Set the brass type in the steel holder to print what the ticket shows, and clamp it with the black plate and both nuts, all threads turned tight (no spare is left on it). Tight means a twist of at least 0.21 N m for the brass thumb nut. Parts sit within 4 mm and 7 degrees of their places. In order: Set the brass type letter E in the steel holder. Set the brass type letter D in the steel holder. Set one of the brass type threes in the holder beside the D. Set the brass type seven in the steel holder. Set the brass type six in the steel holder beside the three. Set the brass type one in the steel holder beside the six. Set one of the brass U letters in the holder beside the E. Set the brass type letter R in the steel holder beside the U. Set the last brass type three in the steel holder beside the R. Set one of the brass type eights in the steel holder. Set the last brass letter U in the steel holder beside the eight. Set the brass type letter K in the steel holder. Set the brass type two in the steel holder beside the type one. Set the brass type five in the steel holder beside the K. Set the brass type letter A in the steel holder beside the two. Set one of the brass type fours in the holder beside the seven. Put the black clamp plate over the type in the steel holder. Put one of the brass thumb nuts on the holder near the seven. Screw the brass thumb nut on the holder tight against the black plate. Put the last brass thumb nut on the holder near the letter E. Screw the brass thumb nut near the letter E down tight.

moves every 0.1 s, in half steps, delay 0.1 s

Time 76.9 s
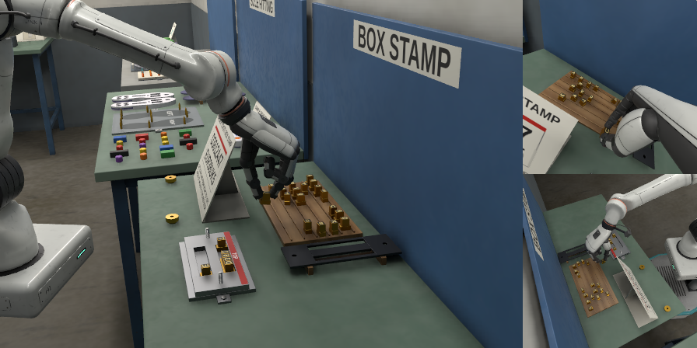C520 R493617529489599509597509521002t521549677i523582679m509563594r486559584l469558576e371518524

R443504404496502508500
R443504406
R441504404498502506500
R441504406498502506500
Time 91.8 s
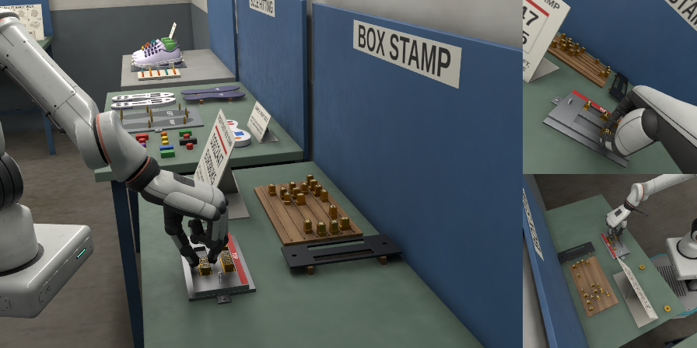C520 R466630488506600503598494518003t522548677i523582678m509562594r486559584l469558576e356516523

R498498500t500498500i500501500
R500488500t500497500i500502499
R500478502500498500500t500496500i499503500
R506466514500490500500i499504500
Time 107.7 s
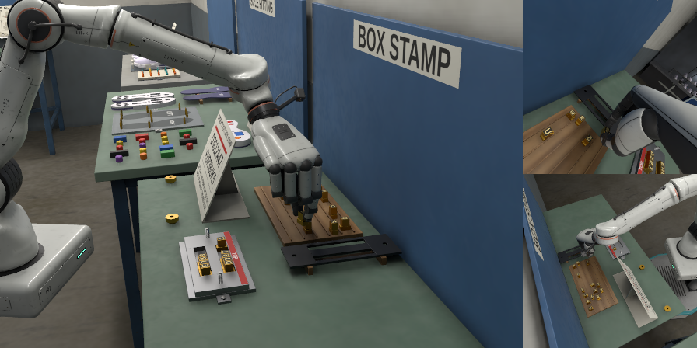C520 R509620514504600500559497420002t521551676i523584678m509563595r486559585l469558576e383522529

R425496468504446510500
R433496470504452510500
R439496474506458508500
R445496476506462508500
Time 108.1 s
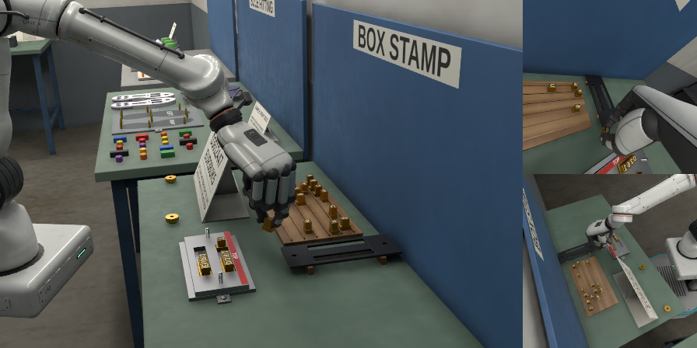C520 R495620508497600501584503445002t521551676i523584678m509563595r486559584l469558576e370518526

R449496476506462508500
R451496478506462506500
R451496478508464506500
R449498478508464508500
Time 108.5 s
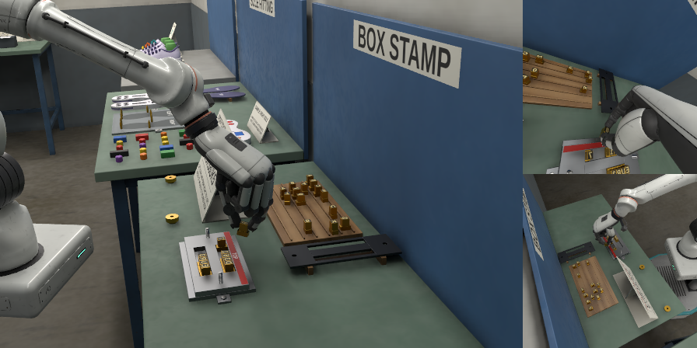C520 R482619503491600503597510476002t521551676i523584678m509563595r486559584l469558576e360516525

R449502478508464508500
R447506478508462506500
R447508478510462506500
R457508483510468506500
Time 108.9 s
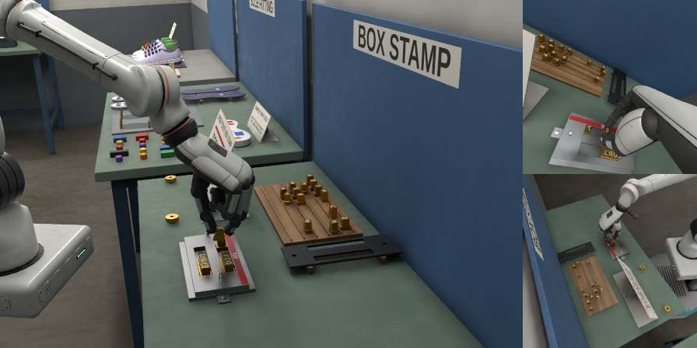C520 R470620498486599505599514504001t521551676i523584678m509563595r486559584l469558576e357516524

R470508487508478506500
R484506493504488504500
Rt501504499m500500499
hold
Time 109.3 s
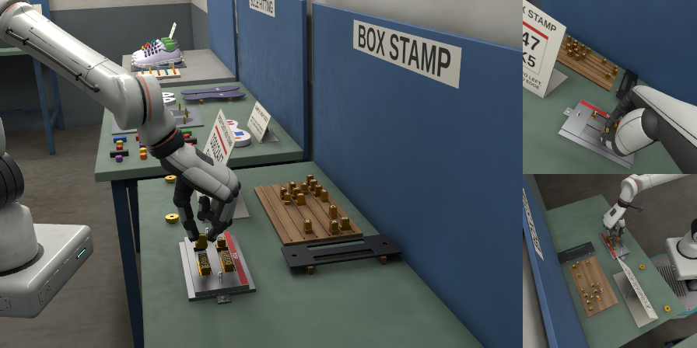C520 R465622496483598506597516518001t521551676i523584678m509563595r486559584l469558576e359516523

R498498502500500502500
hold
hold
hold
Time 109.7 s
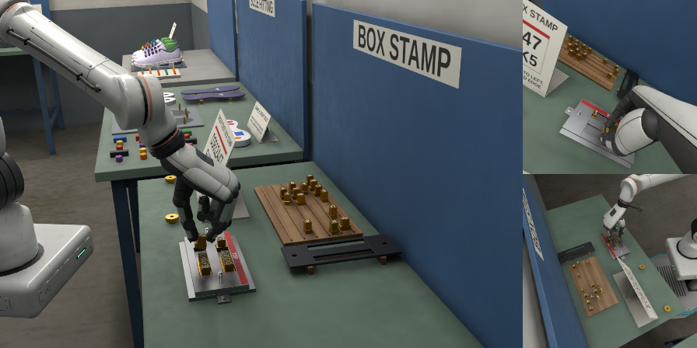C520 R465622496482598506597517518002t522551676i523584678m509563594r486559584l469558576e359516523

hold
hold
R498500500
R498502500
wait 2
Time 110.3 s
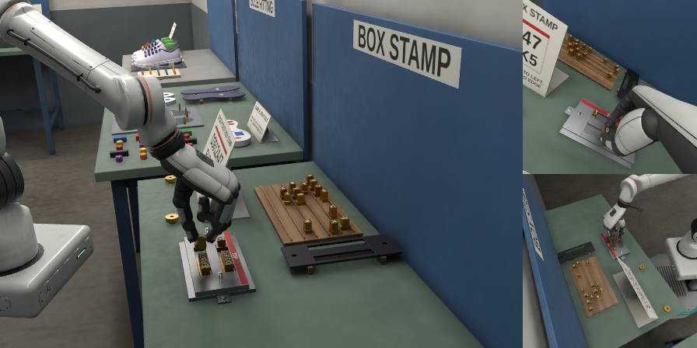C520 R465622496482598506597517518002t522551676i523584678m509563594r486559584l469558576e359516523

hold
R498504498500502500500
R498512496
R498518498500502498500
R498520500
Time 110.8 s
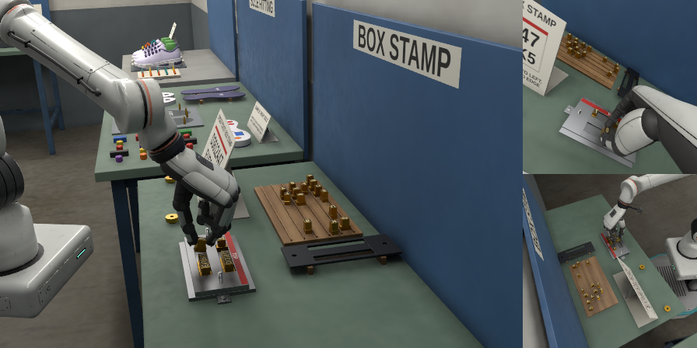C520 R465625496482598506597516517002t522551676i523584678m509563594r486559584l469558576e360516522

R500516500
R500512500
R500506500
R500502500500500496500
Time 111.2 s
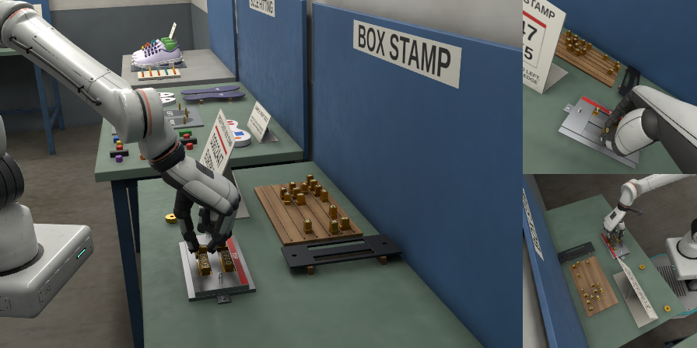C520 R465628496483598506597516517002t522551676i523584678m509563594r486559584l469558576e361516522

R496500500502500486500
R490500500505500476500
R486500498507500472500
R486502496507500474500
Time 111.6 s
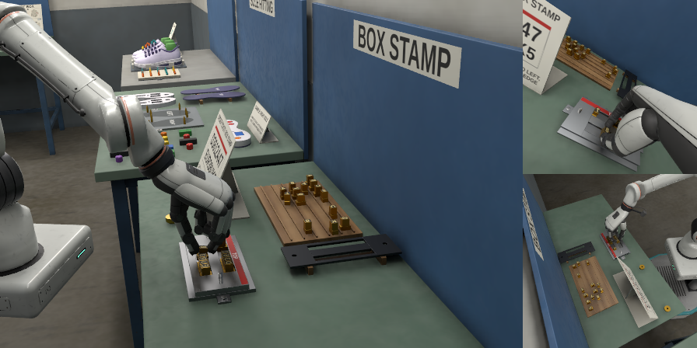C520 R464628496497599510598501517002t522551676i523584678m509563594r486559584l469558576e356516524

R492504494505500484500
R496506496502500494500
R500506496
R498506496
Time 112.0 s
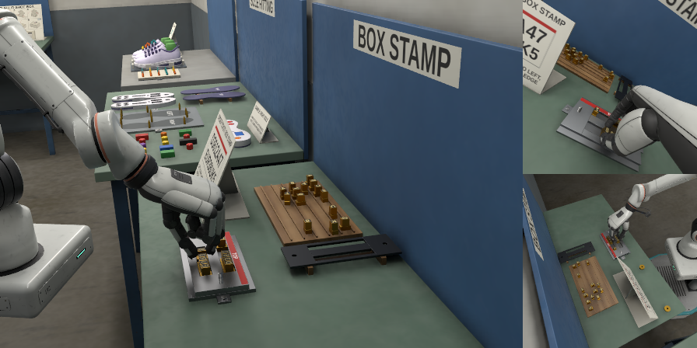C520 R464629495505599511598493518002t522550676i523584678m509563594r486559584l469558576e355516524

R500504496
hold
hold
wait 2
R498502500t501502499i500498499
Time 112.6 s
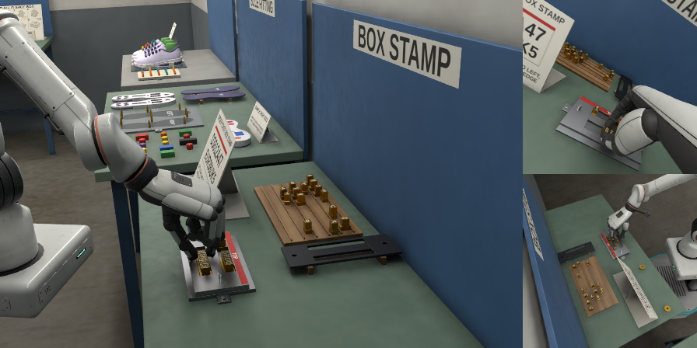C520 R464630494504599511598494517002t522550676i523584678m509563594r486559584l469558576e355516524

Rt499500500i500499500
Rt500499500i500501500
R500498500t500498500i500502500
R500490500t500497500i500502500
R500478500500502500500
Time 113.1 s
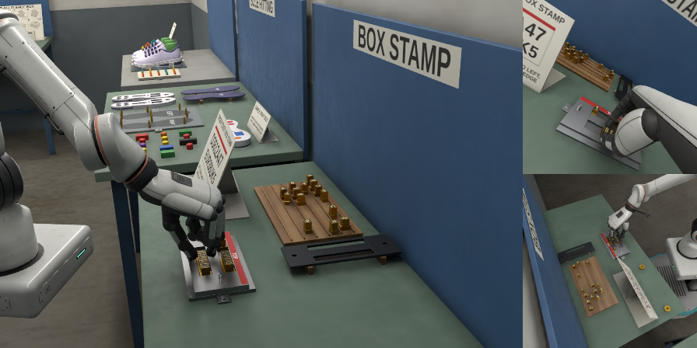C520 R464629494504599511598494517004t522549676i523586678m509563594r486559584l469558576e355516524

R506466506500510500500t500498500m500500501r500500501
R514462512500518498500t500499500i500499500m500500503r500499503l501498503
R521474519500526498500i499499500l500498506
R525486523500532500500m500500503r500500503
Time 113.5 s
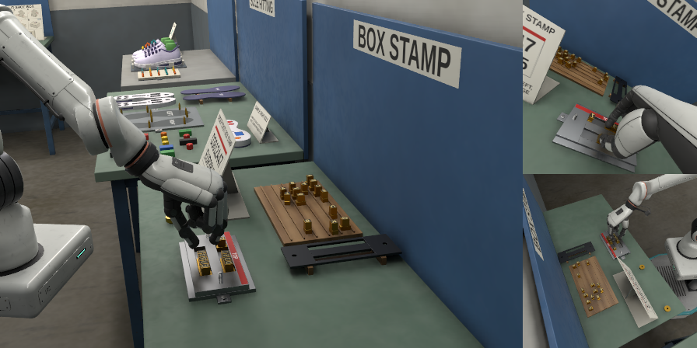C520 R467623497506599511600493505006t522547676i523586678m509562596r486558587l470556579e350516527

R527494525500536500500t499500500i499500500m500500503r500500503l500499505
R525494521500532498500m500500503l501500503
R519496517500524496500m499500503r500500503
R518496515502522496500m499500503r500500503l501500502
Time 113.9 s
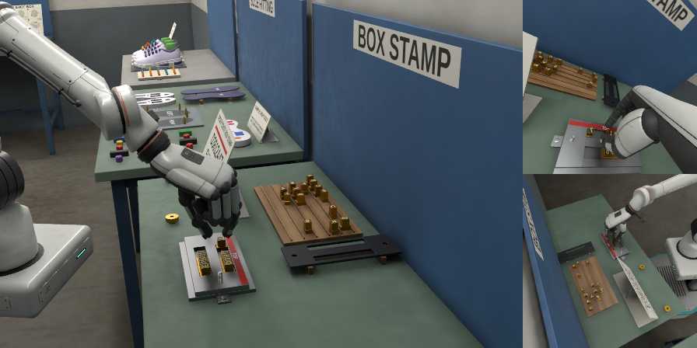C520 R472622501509599510598493483006t521547676i522586678m509562599r486559590l470556583e347516528

R516496514502520498500m500500503
R516496512500520498500m500500503r500499502
R516496512500520498500m500500503
R516496514502520498500m500500503r500499501
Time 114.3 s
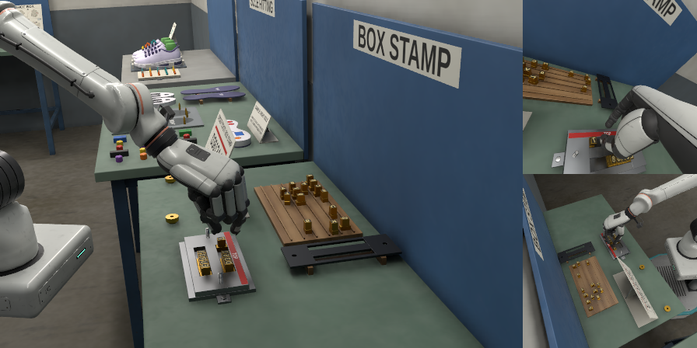C520 R476621504512599509594492467006t521547676i522586678m509562603r486558593l470555585e347516528

R518498515502522500500
R518498515502522498500
R518498515502522498500
R516498514502522498500
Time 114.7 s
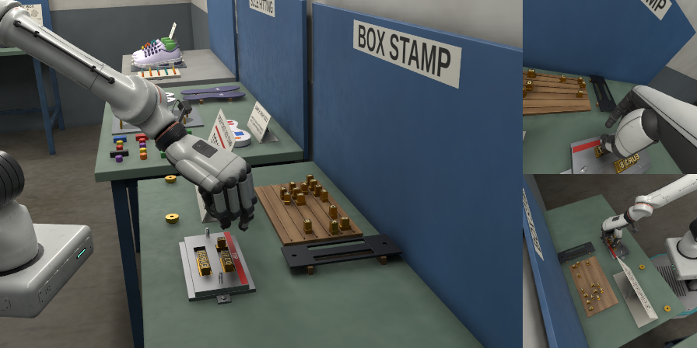C520 R480621507514599509587492452006t521547676i522586678m509562605r486557593l470555585e349516527

R518496513502522498500
R518496513502522498500
R523496519504528498500
R533496527506542498500
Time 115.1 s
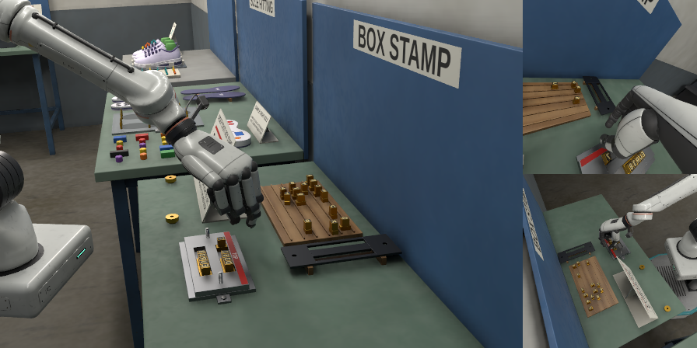C520 R485620511517598509577492437006t521547676i522586678m509562605r486557593l470555585e353516527

R545492533506550496500
R557496546506550494500
R570498558508550490500
R582502569506544488500
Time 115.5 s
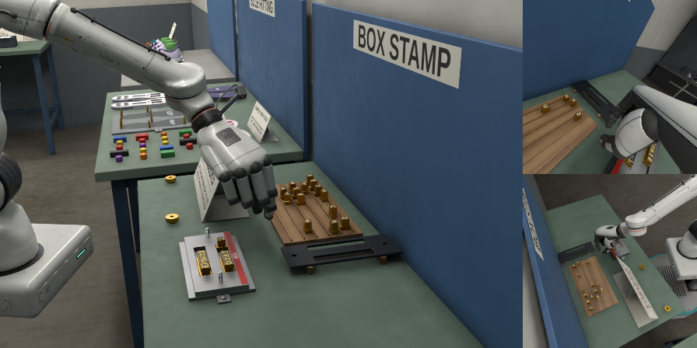C520 R498619520524597506547494412006t521547676i522586678m509562605r486557593l470555585e369518530

R592506575506536486500
R596512579507530484500
R592516575505526484500
R568512556504520488500
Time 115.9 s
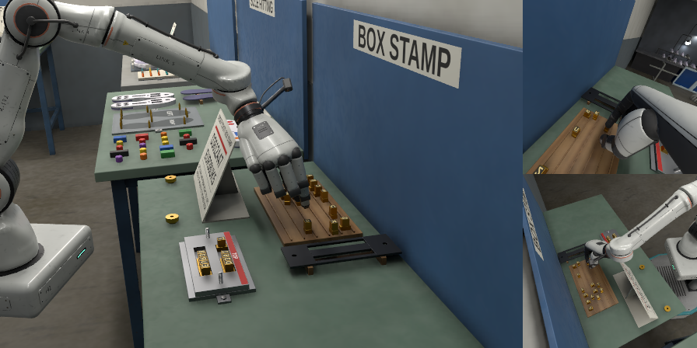C520 R518621537535594502523494403006t521547676i522586678m509562605r486557593l470555585e392527539

R543508535504512490500
R520500515
R504498502502500496500
hold
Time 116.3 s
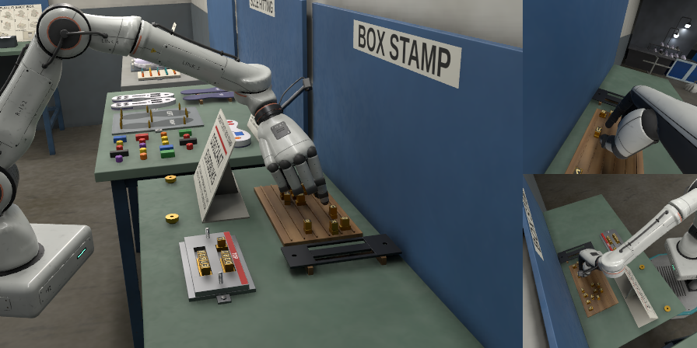C520 R525622542539592502517495402006t521547676i522586678m509562605r486557593l470555585e398531542

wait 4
R498496498
hold
R498496498
hold
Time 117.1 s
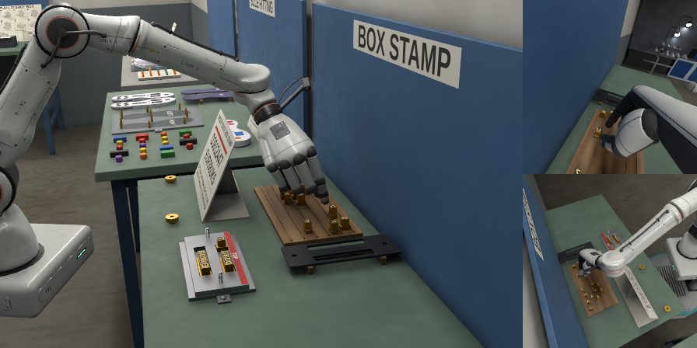C520 R525622542540592502517495402006t521547676i522586678m509562605r486557593l470555585e397530542

hold
R512498494t500498501i500502500
R524498493
R526504491t500498500
R518510493
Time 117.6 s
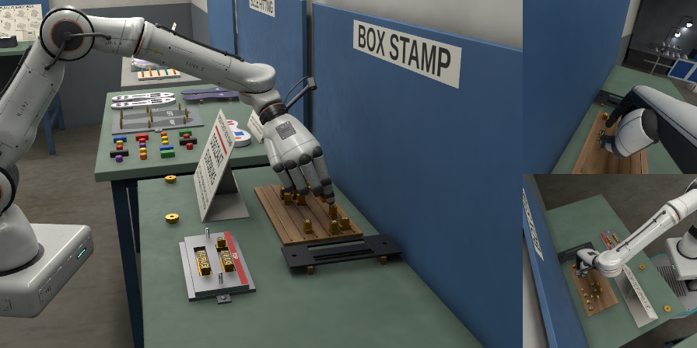C520 R529623541539592502517495402009t521545677i522587678m509562605r486557593l470555585e401533542

R508520496
R502526500
R498522500
R498514500500500500500t500503500i500497500
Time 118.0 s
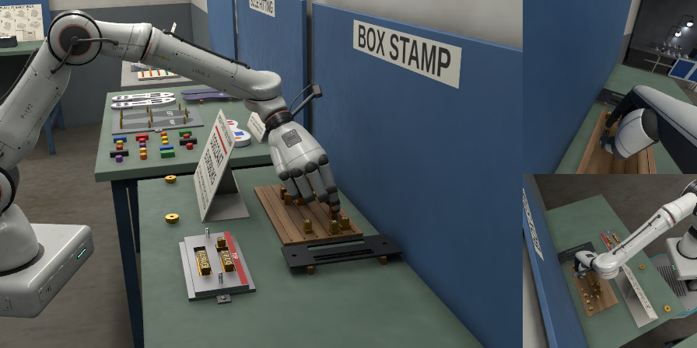C520 R531628540540592502517495402009t521545676i522588678m509562605r486557593l470555585e403535543

R498506498t500505500i500495500
Ri500495500
Rt500504500i500494500
Rt501500500i500498500
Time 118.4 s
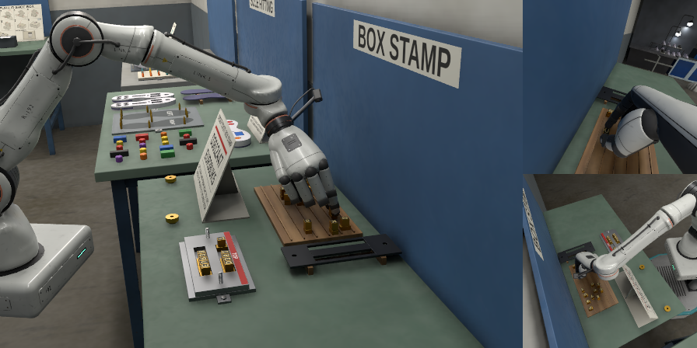C520 R531629540539592502517495402003t521548677i522583679m509562605r486557593l470555585e404535543

Rt501504499i501495499m500500498r500500499l500500498
R498496500t501505498i501495498m500499495r500500496l500500496
R498488500t500507498i501494498l501500496
R498478498m500500495r500500496l501501496
